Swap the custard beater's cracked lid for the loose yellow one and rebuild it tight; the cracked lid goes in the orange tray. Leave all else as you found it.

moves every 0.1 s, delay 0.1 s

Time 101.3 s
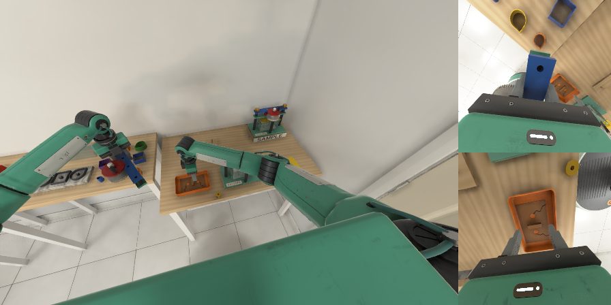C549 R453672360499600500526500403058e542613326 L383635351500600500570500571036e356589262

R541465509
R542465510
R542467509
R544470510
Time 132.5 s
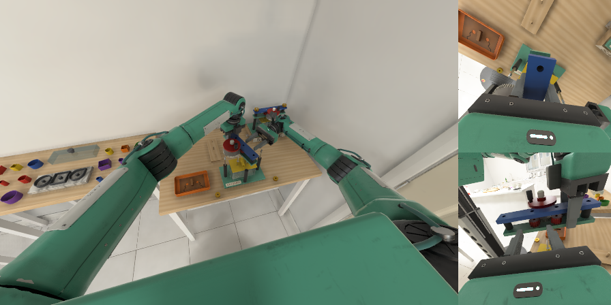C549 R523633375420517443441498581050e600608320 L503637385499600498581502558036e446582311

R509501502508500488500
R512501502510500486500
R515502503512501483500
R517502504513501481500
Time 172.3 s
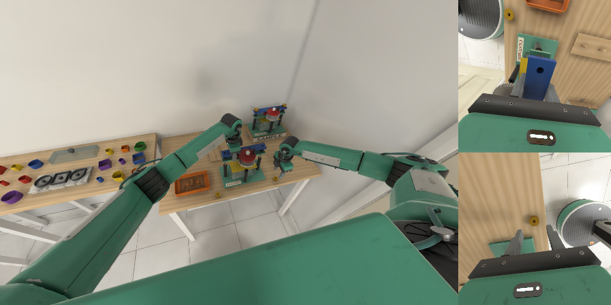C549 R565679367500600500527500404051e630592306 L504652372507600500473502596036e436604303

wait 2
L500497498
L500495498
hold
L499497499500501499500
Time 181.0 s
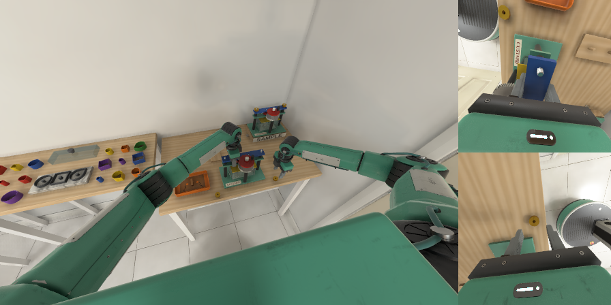C549 R565679367500600500527500404051e630592306 L504663372506600499474502596036e438607301

L499502498
L499502498
hold
hold
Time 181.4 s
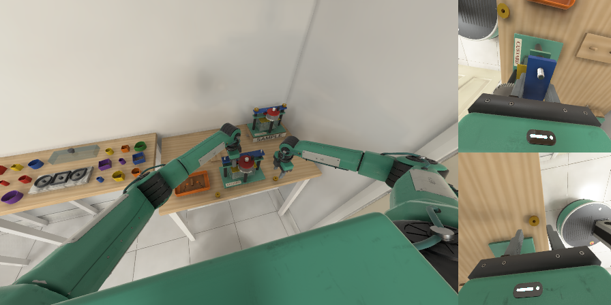C549 R565679367500600500527500404051e630592306 L504665372508600500474502596036e438608301

hold
L499501499500501502514
hold
hold
hold
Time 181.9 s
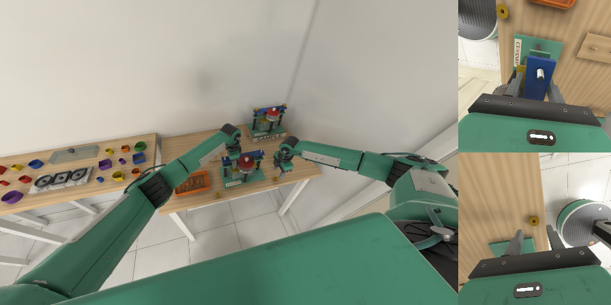C549 R565679367500600500527500404051e630592306 L504665372507600500474502597050e439608301

L499494498500500501500
L499486498500500502500
L499476498499500503500
L500469498499500503500
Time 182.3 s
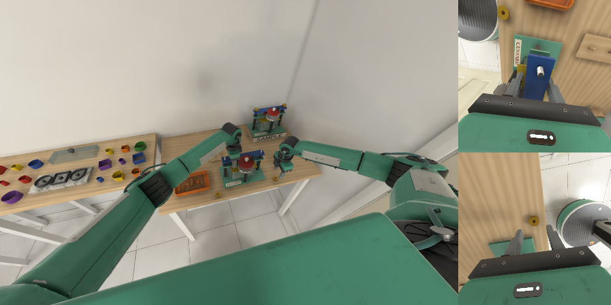C549 R565679367500600500527500404051e630592306 L504663372505600500474502597050e439606302

L499465499499500503500
L498464498
L496468493500499501500
L490479485500499501500
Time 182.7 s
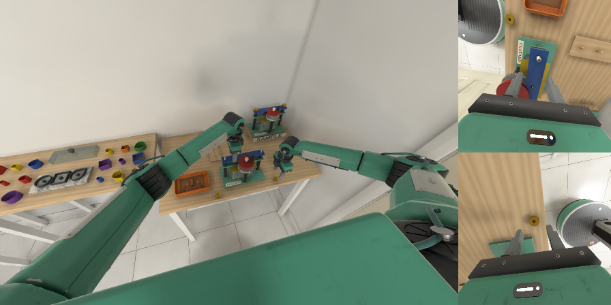C549 R565679367499600500527500404051e630592306 L504651372501600498474502597050e438600305

L483488475e477512493
L476495464
L473501458
L472506457
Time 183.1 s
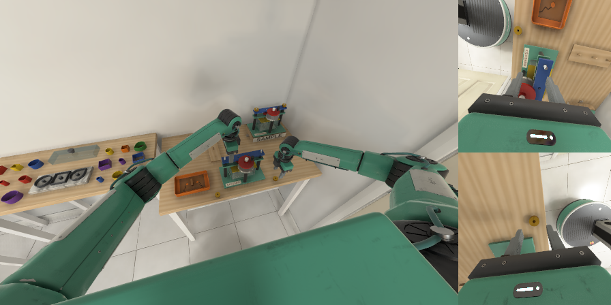C549 R565679367499600500527500404051e630592306 L499643365500600499474501596050e428605302

L475516462
L480529469
L486541477
L490547483499500500500
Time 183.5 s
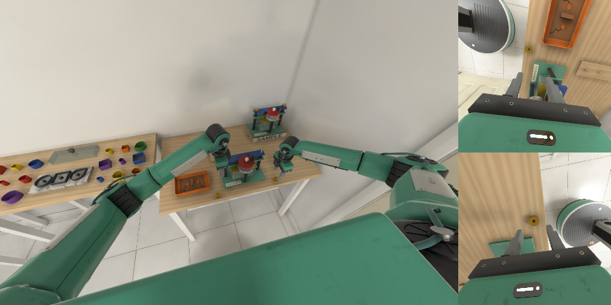C549 R566679367500600500527500404051e630592306 L488650347500600499474501596050e414614294

L492548486
L493546488
L494539491
L496528494
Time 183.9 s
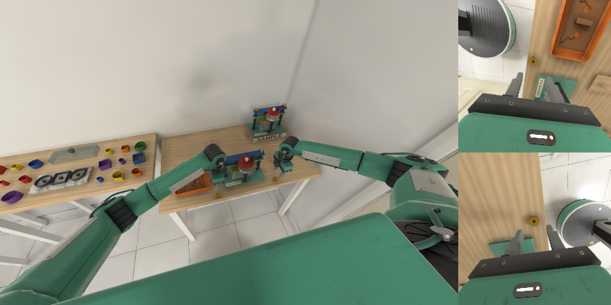C549 R566679367499600500527500404051e630592306 L484668342500600498473502596050e410622286

L498515496
L499506498
hold
hold
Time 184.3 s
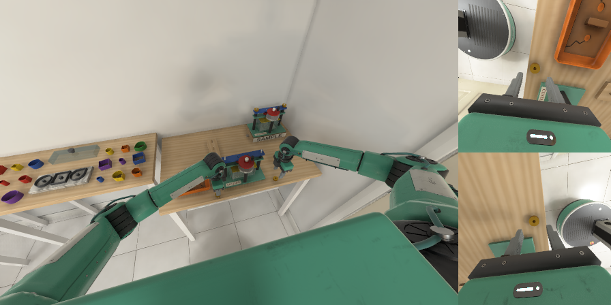C549 R566679367500600500527500404051e630592306 L483678340500600498473502596050e410625283

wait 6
L499499499
hold
hold
R499505499 L499506499
R499512499 L499513499
R499519499 L500518499
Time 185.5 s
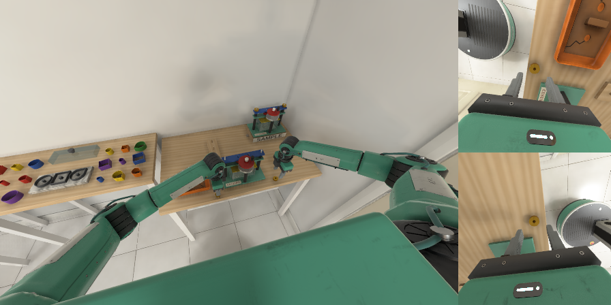C549 R566680367500600500527500404051e630593306 L483679340500600498473502596050e410625283

R499521499 L499520499
R500522499 L499522498
R499521499501500501500 L499521498
R499518498 L500518498
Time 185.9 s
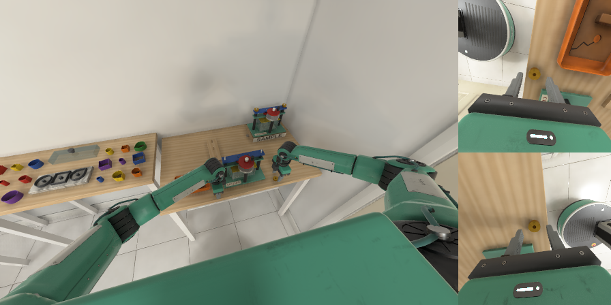C549 R566688367500600499527500404051e627597307 L483687340500600498473502596050e411628281

R500514499 L500514498501501500500
R500507499 L499508499
hold
hold
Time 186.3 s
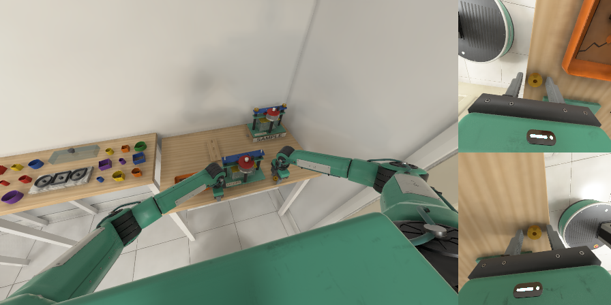C549 R566695367499600500527500404051e625600306 L483695340500600499474501597050e413629280

R499499499500500500460 L500499499500500500460
R499499499500500500460 L500499499500500500460
R499499499500500500462 L500499499500500500465
hold
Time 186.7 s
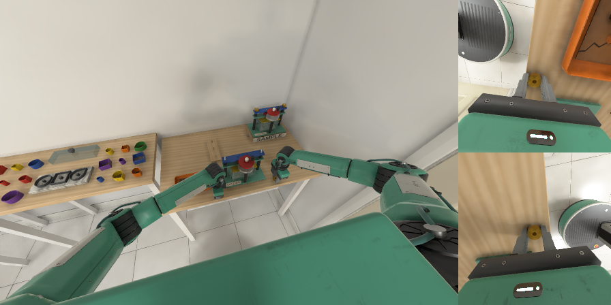C549 R565695367499600500527500404027e625600306 L483695340500600499474501597027e413629280

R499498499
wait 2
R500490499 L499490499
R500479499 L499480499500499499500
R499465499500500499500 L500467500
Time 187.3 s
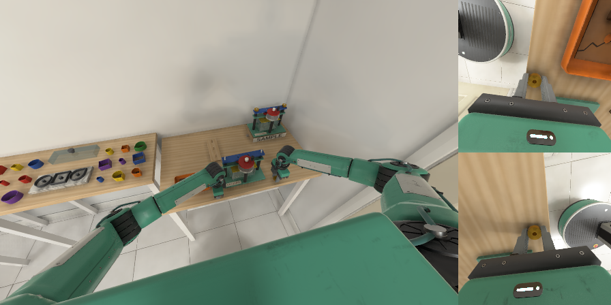C549 R566693367499600500527500404027e626599306 L483692340500600499474501597027e413629280

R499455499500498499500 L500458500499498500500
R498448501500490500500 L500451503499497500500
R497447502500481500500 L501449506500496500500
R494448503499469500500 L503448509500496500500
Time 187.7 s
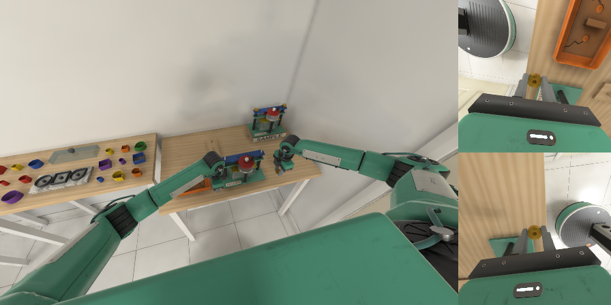C549 R565674368499600500536501407028e630592306 L483675341501600498470502596027e410625283

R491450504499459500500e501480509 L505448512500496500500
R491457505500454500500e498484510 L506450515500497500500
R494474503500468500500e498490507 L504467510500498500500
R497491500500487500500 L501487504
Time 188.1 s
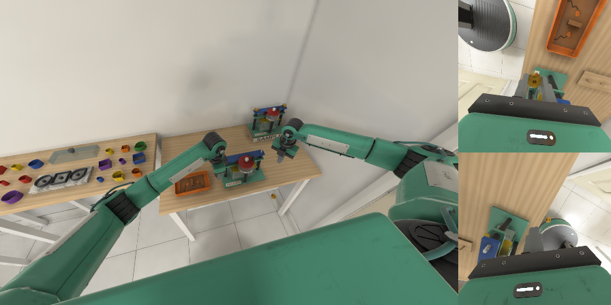C549 R562655370499600500581501442000e632584308 L486654347501600498466502594027e412618290

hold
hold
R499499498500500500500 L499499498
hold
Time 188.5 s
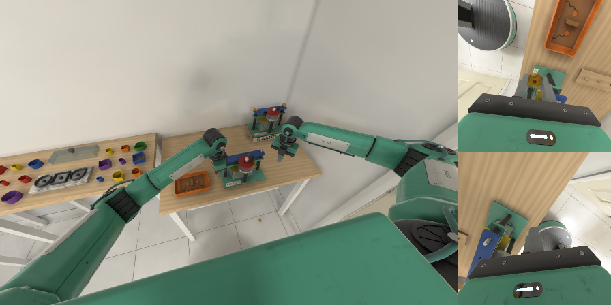C549 R562654370499600500584500446000e631583309 L486653347501600498465502594027e413616292

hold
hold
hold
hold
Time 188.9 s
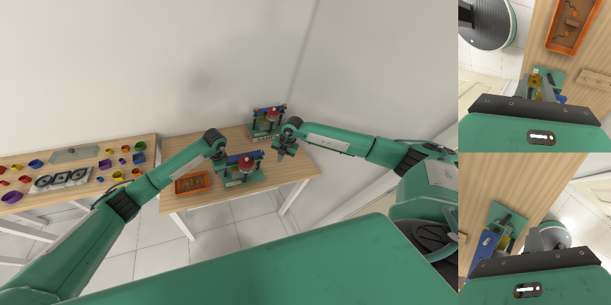C549 R562654370499600499584500446000e631583309 L486653347501600498465502594027e413616292

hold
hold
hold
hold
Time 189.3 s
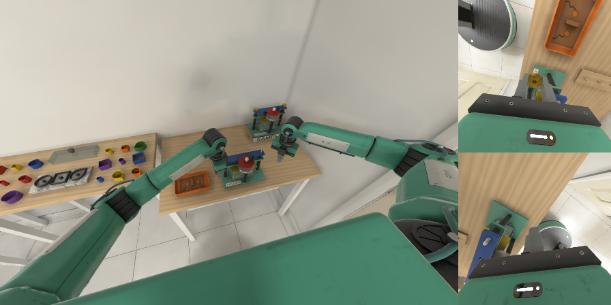C549 R562654370499600499584500446000e631583309 L486653347501600498465502594027e413616292

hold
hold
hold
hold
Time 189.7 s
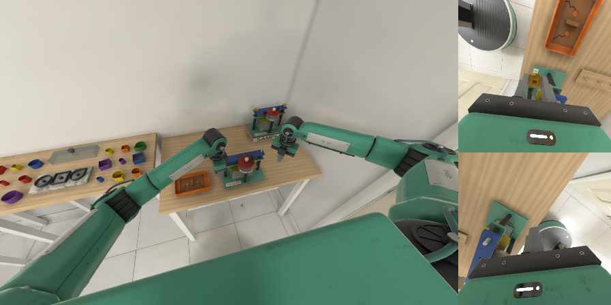C549 R562654370499600499584500446000e631583309 L486653347501600498465502594027e413616292

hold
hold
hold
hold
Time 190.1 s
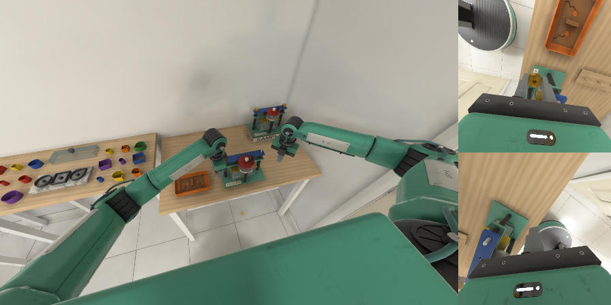C549 R562654370499600499584500446000e631583309 L486653347501600498465502594027e413616292

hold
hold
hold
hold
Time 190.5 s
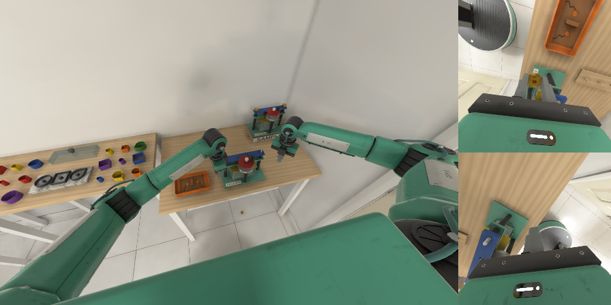C549 R562654370499600499584500446000e631583309 L486653347501600498465502594027e413616292

hold
hold
R495498492500485500540 L501491502500499500500
R490498484500470500540 L503482508
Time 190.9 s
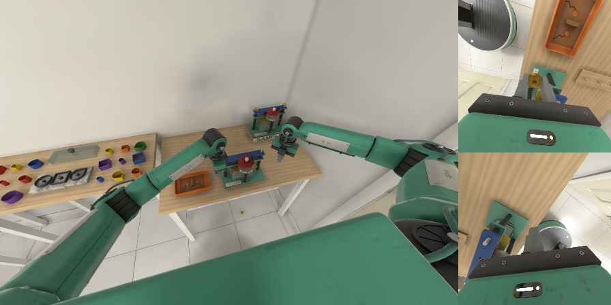C549 R562654370499600499584500446000e631583309 L486653347501600498465502594027e413616292

R487498479500460500540 L506474518500497500500
R486498476500455500500 L510473528501496500500
R486498476500453500500 L514478536501496500500
R486498476500453500500 L516484540501497501500
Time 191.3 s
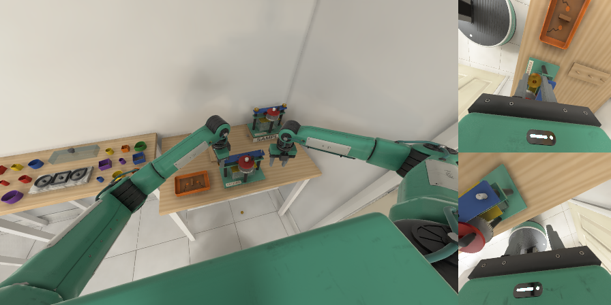C549 R557654362500600499600500497050e632582308 L489644355501600498462502592027e418610298

R485498476500453500500 L513489533501497500500
R484498475499453500500e498497504 L508493522501498500500
R484498475499453500500e497497505 L502497510
R484498475500453500500e497499504 L500498502
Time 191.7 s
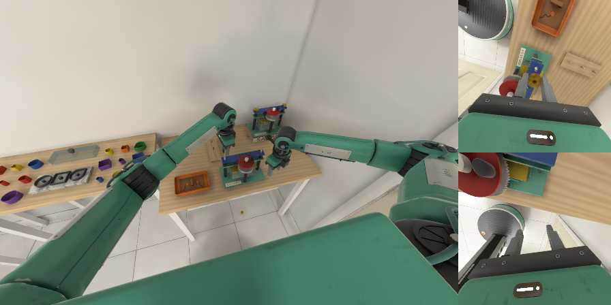C549 R550654351500600499573500568050e632582308 L494639369500600498458502591027e429601304

R485499475500453500500e497500504
R486498476499453500500
R486498476499453500500
R485498476499453500500
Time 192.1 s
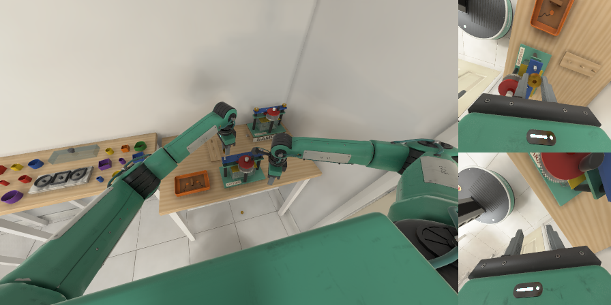C549 R545653341501600500513500599050e631581310 L495639370500600498458502591027e430601305

R485498476500453501500
R485498476500453501500
R485498475500453500500
R485498475500453500500e490499510
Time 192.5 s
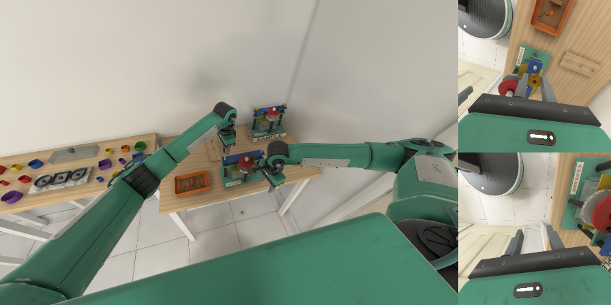C549 R539653331500600500447500585050e629582312 L494639370500600498458502591027e430601305

R485499476500453500500e489498511
R485499476499453500500
R485498476499453500500
R486498476500455500500
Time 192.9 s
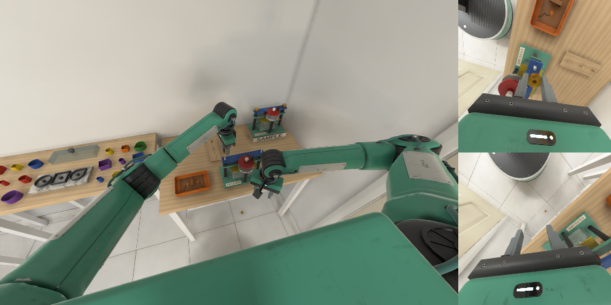C549 R533653322500600500408500539050e625582316 L495639370500600498458502591027e430601305

R487498478500459500500
R489499482499466500500
R493499489499480500500
hold
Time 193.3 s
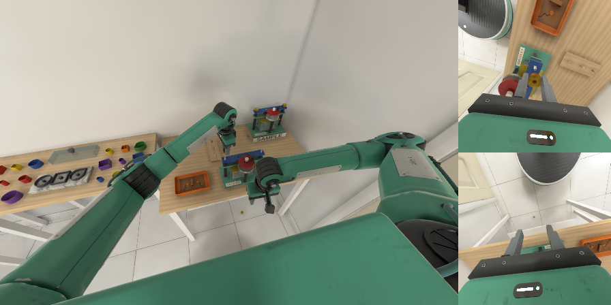C549 R528653313500600500403500477050e620582320 L495639370500600498458502591027e430601305

R499499498500499500500
hold
hold
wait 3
L497505497
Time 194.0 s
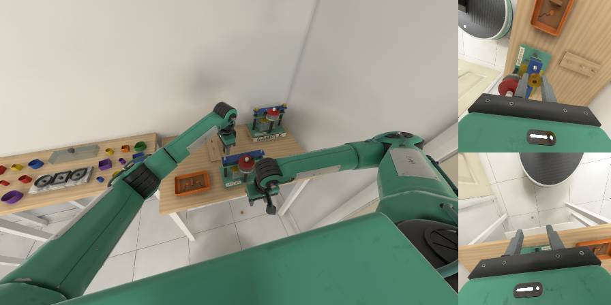C549 R528653313500600500403500474050e619583321 L495639370500600498458502591027e430601305

L495511497
L495513497
L497512497
L498511498
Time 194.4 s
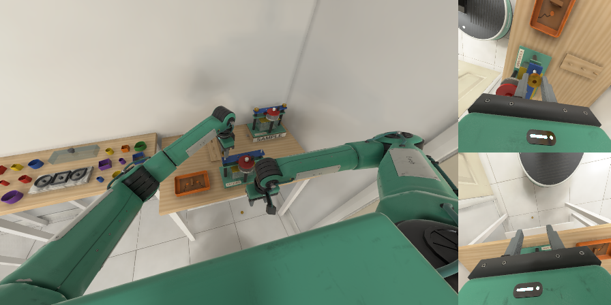C549 R528653313500600500403500474050e619583321 L493644369500600498458502591027e429603304

R500499499 L499509499
L500507499
L500506498
hold
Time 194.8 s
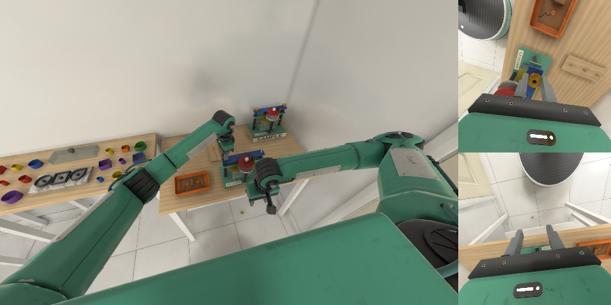C549 R528652313500600500403500474050e619582321 L493648369500600498458502591027e429604303

hold
hold
L499501499
L499504499
L499505498
